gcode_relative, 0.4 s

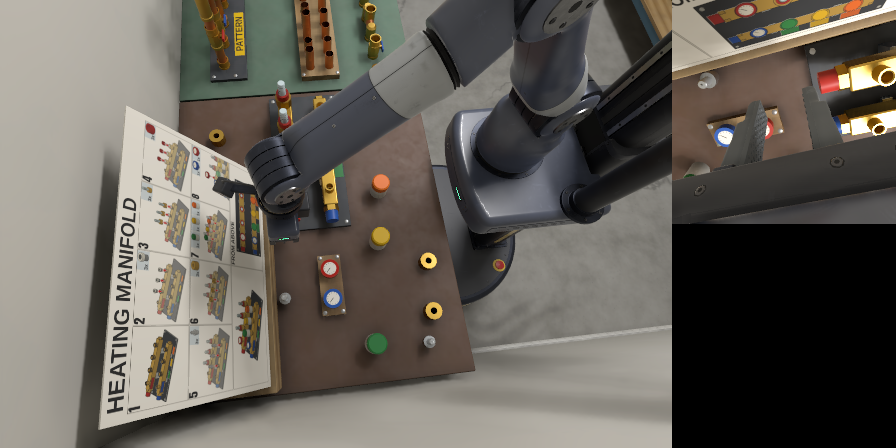R 563 153 159, 9 -1 -100, 3 -100 1, 34. Base. Camera 507 369 801, -6 -31 -95, -99 12 3

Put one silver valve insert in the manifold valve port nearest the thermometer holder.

G91 G1 X7.4 Y89.3 Z-44.8 A0.0 B0.4 C-1.8 S34.5
